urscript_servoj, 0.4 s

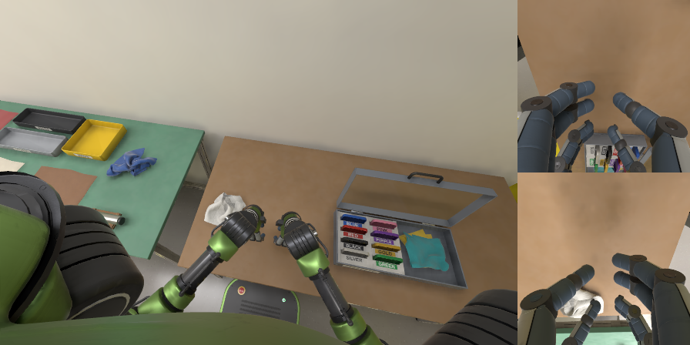R joints -40 -22 124 -19 -62 -134, 337 -18 981, 2 22 -98, -100 -2 -3, 20, tips 0 -19 146, 12 18 147, -12 18 147. L joints -33 -26 126 -15 -60 -140, 336 54 983, 2 -23 -97, 100 0 2, 20, tips 0 19 145, 12 -18 147, -12 -18 146. Torso joints 784. Base. Camera 99 18 1775, 52 10 -85, 19 -98 0
servoj([-0.6914, -0.3912, 2.1665, -0.3249, -1.0905, -2.3399]) # right
rq_move(214) # right
set_thumb([0.000, -0.019, 0.146]) # right
set_index([0.012, 0.018, 0.147]) # right
set_middle([-0.012, 0.018, 0.147]) # right
servoj([-0.5828, -0.4462, 2.2078, -0.2541, -1.0507, -2.4368]) # left
rq_move(214) # left
set_thumb([0.000, 0.019, 0.145]) # left
set_index([0.012, -0.018, 0.147]) # left
set_middle([-0.012, -0.018, 0.146]) # left
set_torso([0.784])
set_base([0.000, 0.000, 0.0000])

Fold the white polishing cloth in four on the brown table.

servoj([-0.6876, -0.3935, 2.1679, -0.3216, -1.0876, -2.3429]) # right
set_thumb([0.000, -0.020, 0.146]) # right
set_index([0.012, 0.017, 0.146]) # right
set_middle([-0.012, 0.019, 0.147]) # right
servoj([-0.5875, -0.4442, 2.2068, -0.2584, -1.0537, -2.4327]) # left
rq_move(213) # left
set_thumb([0.000, 0.020, 0.145]) # left
set_base([0.001, 0.022, -0.0001])
